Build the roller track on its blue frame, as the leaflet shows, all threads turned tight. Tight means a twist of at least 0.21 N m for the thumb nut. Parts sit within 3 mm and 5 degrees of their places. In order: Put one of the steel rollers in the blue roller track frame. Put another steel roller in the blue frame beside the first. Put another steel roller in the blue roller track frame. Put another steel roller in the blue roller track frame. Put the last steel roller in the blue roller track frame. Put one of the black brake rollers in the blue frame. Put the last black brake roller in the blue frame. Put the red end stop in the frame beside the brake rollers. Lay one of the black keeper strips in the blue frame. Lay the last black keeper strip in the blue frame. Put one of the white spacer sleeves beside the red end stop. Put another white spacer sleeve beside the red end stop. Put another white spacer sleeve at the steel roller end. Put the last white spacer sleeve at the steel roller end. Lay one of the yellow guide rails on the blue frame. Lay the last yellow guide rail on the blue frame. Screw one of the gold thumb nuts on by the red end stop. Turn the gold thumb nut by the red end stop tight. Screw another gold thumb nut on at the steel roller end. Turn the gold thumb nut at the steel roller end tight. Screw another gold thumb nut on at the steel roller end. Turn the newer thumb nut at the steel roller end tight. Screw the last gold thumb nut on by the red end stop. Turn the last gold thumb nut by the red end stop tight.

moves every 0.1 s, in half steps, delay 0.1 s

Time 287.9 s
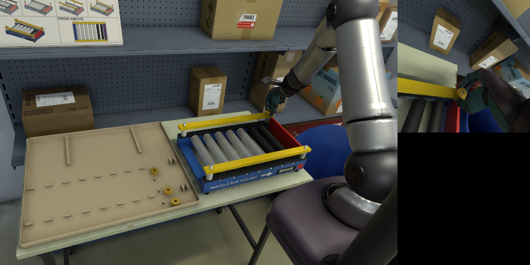C537 R593647496500600499493501600027t514528624i524570626m506569625r490543556l478542551e590529411

R504496501502378502500m500501500r500499504l501497505e590534532
R504498503502364502500r500497504l501498506
R504498501502356502500r500499505l501499504
R504500499500352500500m500499500l500501503
R507500497500352500500l500500502
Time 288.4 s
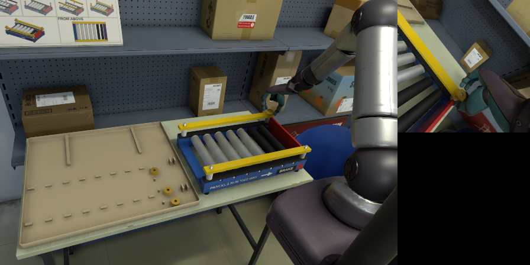C537 R592647497500600500425500566034t515523624i524572626m506572625r490540563l479539557e607535417

R507502495498352500500e514610567
R507502495498354500500r500500501
R505500497498354500500
R503500496498358500500
R503500496498376500500
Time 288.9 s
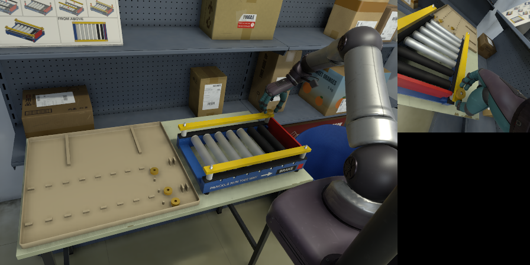C537 R593647497500600501403500474034t515523624i524572626m506571625r490540566l478539559e611555430

R501500496498402500500t500505500i500494500m500495500
R501500496498436498500
R498498498498464498500t500505500i500494500m500495500
Rt500504500i500499500m500499500
R500498498500496500500t500504500m500501500
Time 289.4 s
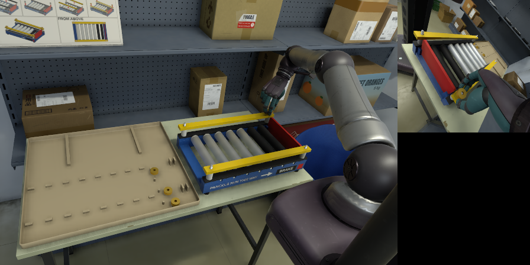C537 R593647497500600500437500422025t515527624i524567626m506567625r490540566l478539559e605573436

R500500498500502500500t500504500
Rt500504500
Rt501507498i499494498m500495498
R501500496500502500500t502520493i498486496m500488496r500500498l501501498
Rt504532485i497480493m499482492r500500497
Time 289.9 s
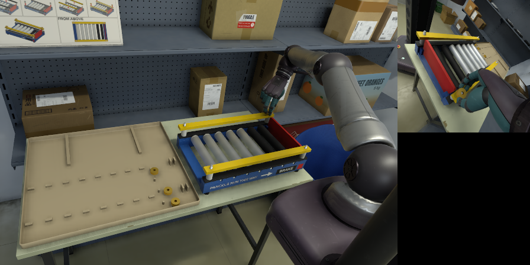C537 R593647497500600500438500422022t515531625i524568626m506568625r490540566l478539559e605573436

Rt504534483i497480493l501501497
Rt505534483i497480493m499483493r500500497
Rt505534484r500500497l500500498
R498496498500510500500l500500498
R498496498500550500500r500500497l500500498
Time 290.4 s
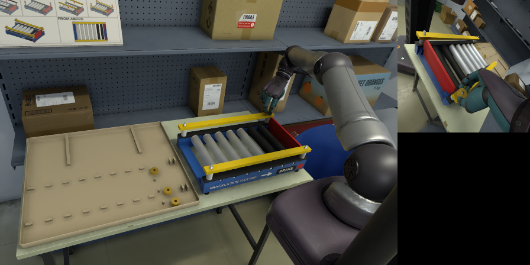C537 R593647497500600500438500422017t514533624i524565625m505565624r490540562l479540556e605573436

R499496496500596500500e531402468
R499496496502632500500r500501497l500501498
R501496496502646500500
R501496496500638500500
R501496496500624500500r500501498l500501498
